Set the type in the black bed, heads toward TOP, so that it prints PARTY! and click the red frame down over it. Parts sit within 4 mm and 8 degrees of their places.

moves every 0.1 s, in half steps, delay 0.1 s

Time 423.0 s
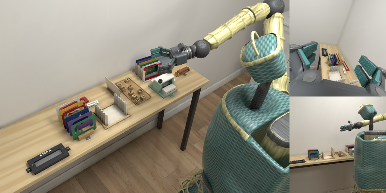C543 R528690515406519473472497596112e680651593

hold
B500500497
B500500490
B500500479
B500500468
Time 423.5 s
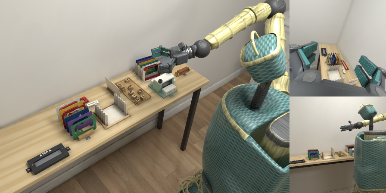C543 R529690517405519475474497597112e682651593

B500500458
R502500501 B500500450
B500500442
B500500435
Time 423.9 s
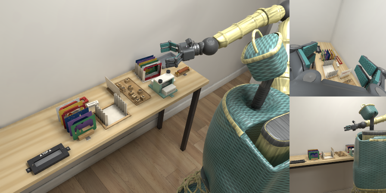C543 R540690532403519488487497599112e700651587

B500500429
B500500425
R500498500 B500500423
B500500421
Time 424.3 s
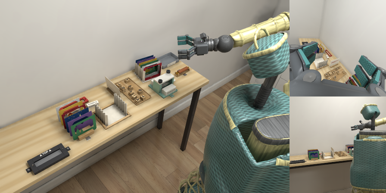C543 R564690554403519512512497599112e735651566

R500500500 B500500421
B500500422
B500500425
B500500429
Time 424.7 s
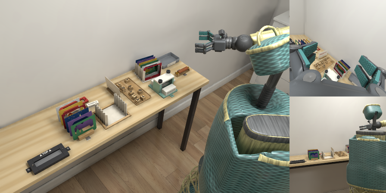C543 R588690567407519532532497595112e755651546

B500500436
R498500499 B500500443
B500500450
B500500458
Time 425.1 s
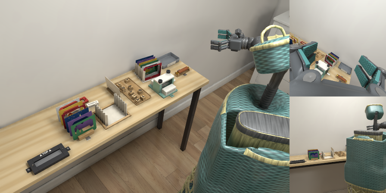C543 R612690575415519549550497587112e773651521

B500500468
R496500500 B500500479
B500500489
R496500500 B496500497
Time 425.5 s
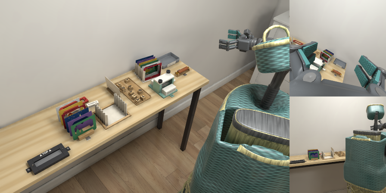C543 R623690577420519557557497582112e780651507

B484500501
B470500501
B457500501
B448500501
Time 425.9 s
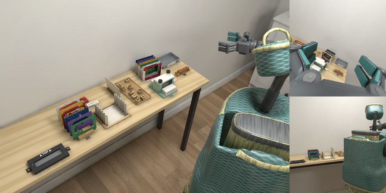C543 R620690568420519556557497582112e778651500

B443500501
B443500501
B447500501
B457500500
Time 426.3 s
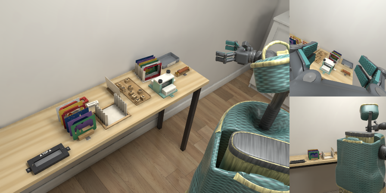C543 R612690545420519556557497582112e770651478

B470500500
B484500500
B495500502
B500500507
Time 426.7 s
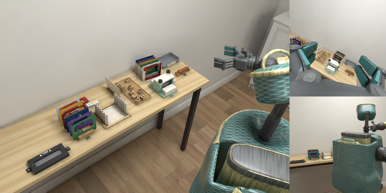C543 R608690534420519557557497582112e766651465

B501500514
B501500520
B500500526
R497500501 B500500533
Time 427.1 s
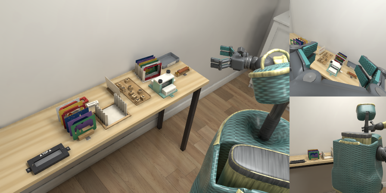C543 R602690534417519553553497585112e763651471

B501500539
B501500545
R497502501 B500500550
B500500555
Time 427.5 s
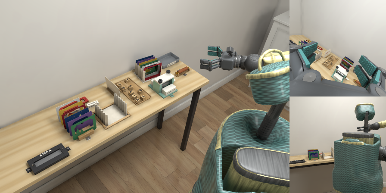C543 R584690529410519540540497592112e751651491

B500500560
B500500564
B500500569
B500500572
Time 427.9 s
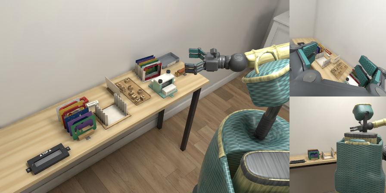C543 R563690520405519525524497597112e737651508

B500500575
R498500499 B500500577
B500500581
B500500583
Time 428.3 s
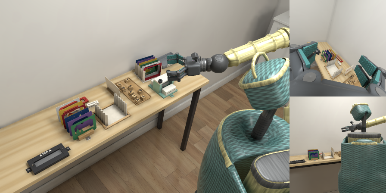C543 R538690503402519502502497600112e711651531

B500500584
B500500584
B500500584
B500500584
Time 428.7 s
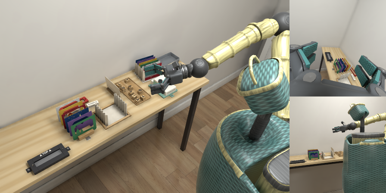C543 R516690477405519477476497597112e676651548

B500500584
B500500582
B500500580
B500500579
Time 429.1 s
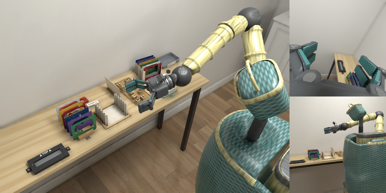C543 R501690448413519454453497588112e638651556

B500500576
B500500572
B500500569
B500500565
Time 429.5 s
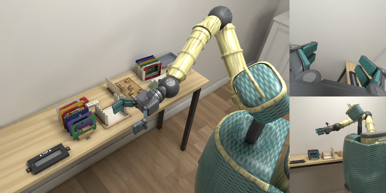C543 R495690418426519435434497575112e603651555

B500500560
B500500555
B500500550
B500500545
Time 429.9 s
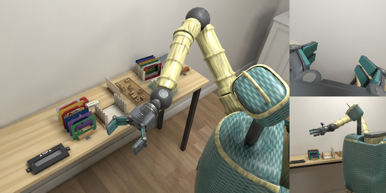C543 R494690395439519423422497562112e575651548

B500500540
R500500500 B500500533
R501498503 B500500527
B500500521
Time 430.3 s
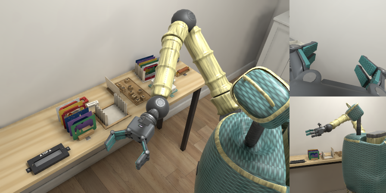C543 R496690380448519417415497553112e558651541

B500500514
R500500500 B500500507
hold
hold
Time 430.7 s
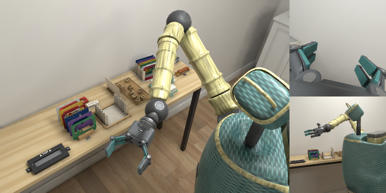C543 R497690375451519415413497549112e552651538

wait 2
R500500500
R492498507500502500500
R480498520500508500500
R467496534498514499500
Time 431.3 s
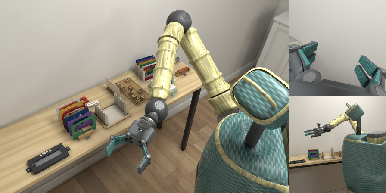C543 R497690376451519415413497550112e553651538

R453496551498520499500
R440494569499526497500e533498524
R432492588499532497500e541496530
R425492609499538497500e549498533
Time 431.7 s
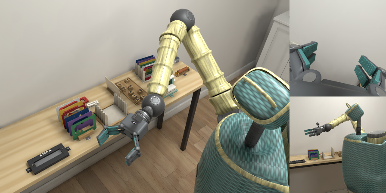C543 R485689389437519425423499564112e560651545

R420492628500544496500e556498536
R419494650498548495500e563502540
R425498670497552492500e569504542
R435504688498554490500e574508545
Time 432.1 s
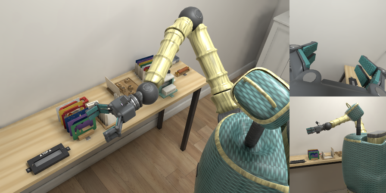C543 R470687414419520444443502582112e569652551

R445510704499558488500e576512545
R460516715498560486500
R479524721497558483500
R498534718496556480500
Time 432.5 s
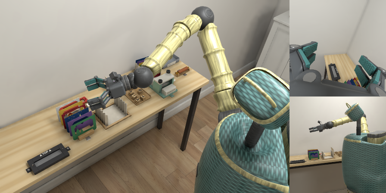C543 R458690457406526480481507598112e586656562

R516544713497554477500
R530554705497552472500
R548562691495548472500
R559572676494544469500
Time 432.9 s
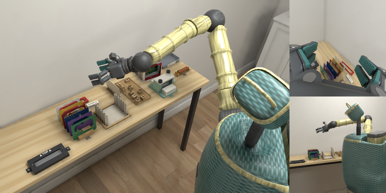C543 R460699504410542514520510597112e603664572

R567578658491540467500
R572580636489536466500e558546526
R577584616489530466500e554544522
R577582596487526466500e546546521
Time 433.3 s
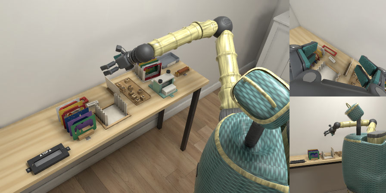C543 R474716538429562533549509587112e618677581

R576580580486522467500e540548518
R568574564485518469500e535544516
R562568548486514472500e527540512
R557560534487510475500e522538510
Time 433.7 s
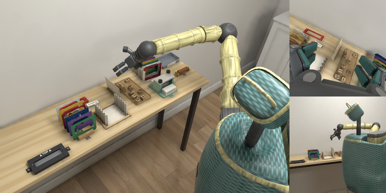C543 R490734557451580535563505578112e628689585

R548550524489508480500e521530507
R540540518490506482500
R528530511493504486500
R519520506495504491500
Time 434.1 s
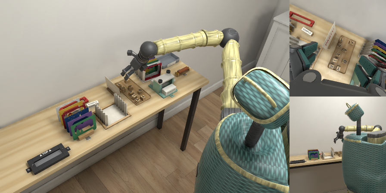C543 R500745563466589530567501574112e633697587

R510510502498502495500
R504502500
hold
hold
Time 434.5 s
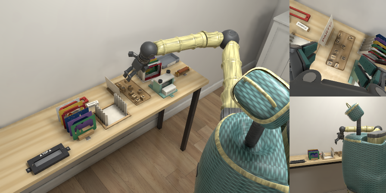C543 R503748564470591528568500573112e634699588

hold
hold
R499498497
R497498497
hold
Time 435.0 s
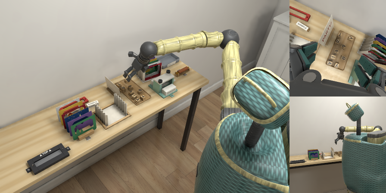C543 R503748564470591528568500573112e634699588

R499498497
R501498498
hold
R502502496500500500460
R503510493498500499460
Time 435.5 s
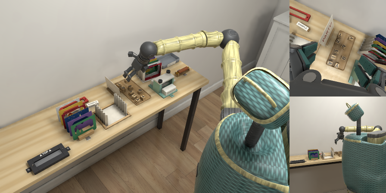C543 R503748563470591528568500573112e633698588

R504524491498500499460e497528507
R503548493500500500460e494554513
R502570496500500500466e496562514
R500582500
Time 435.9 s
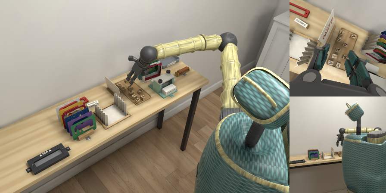C543 R504756562470591528569500573047e633704589

R501582498
R502574496
R502562496
R501542498
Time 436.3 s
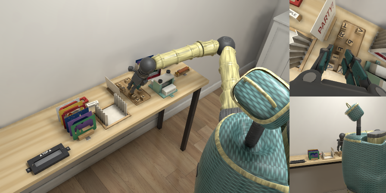C543 R504773562471592528569500573037e632711590

R501524498
hold
hold
hold
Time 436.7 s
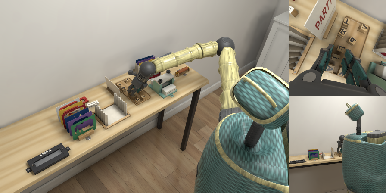C543 R504778562470591528569500573037e632712591

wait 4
R498500499
R497504503
R495510506
R498520505502502501500
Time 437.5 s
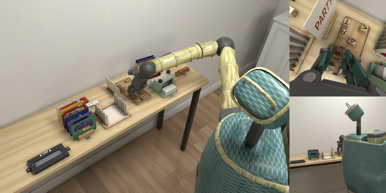C543 R503778562470591528569500573037e631712591

R499528502
R501522498500500500500
R501512498
R501506498
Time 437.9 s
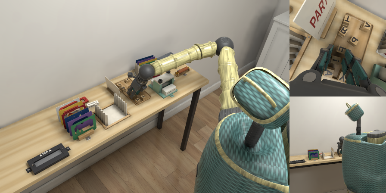C543 R503783563471591528569500572037e630712591

hold
hold
R501498498500500500485
hold
hold
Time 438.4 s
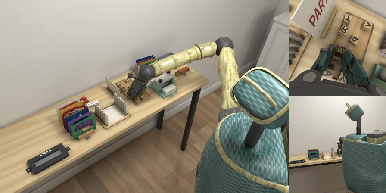C543 R503784563470591528569500572037e630712591

hold
R498496499
R498486499500500500495
R501468498
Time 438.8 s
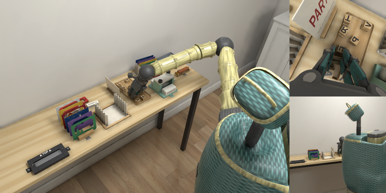C543 R503783563470591528569500572025e630712591

R499440497
R493418492500502500500
R484406482501508498500
R476404470501512498500
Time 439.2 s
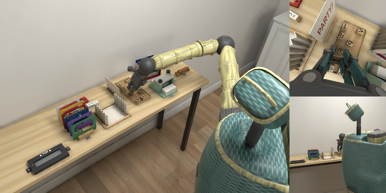C543 R502767561471591529571500571025e629706590

R462414457500516500500
R454426446500520500500
R445440438500524500500
R439456431500526500500
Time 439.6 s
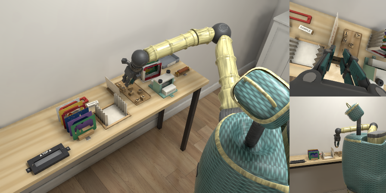C543 R494752552475591532579500561025e619688585

R434468426500528500500e392412447
R434478422499528502500
R432488421499528502500
R431492420499528502500
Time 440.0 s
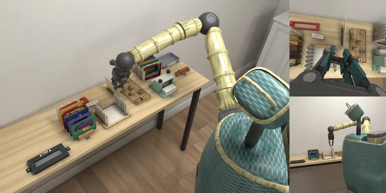C543 R480745536483591537590500543025e595668573

R431496420500530500500
R432500421502530501500
R434500422501530503500
R435500425499528502500
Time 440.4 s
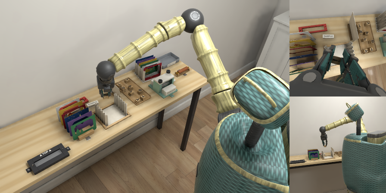C543 R465745519492591540598499521025e571657556

R433498424500528500500e406494427
R432500421500530500500e407500423
R432502421499530502500
R434500422499530502500
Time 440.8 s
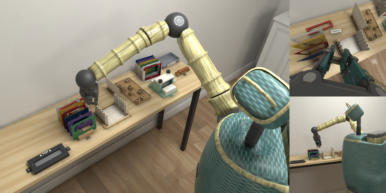C543 R450745502501591541600499498025e550654539

R434498422499530502500
R432500421500528500500
R432502421500528500500
R433500419502530501500
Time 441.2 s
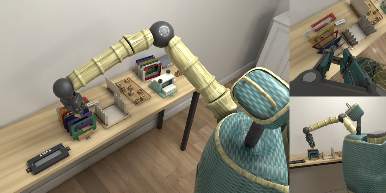C543 R434745483512591539596499473025e528658515

R435498420501530503500
R434500422501530503500
R434502422499530502500
R432506421500528500500
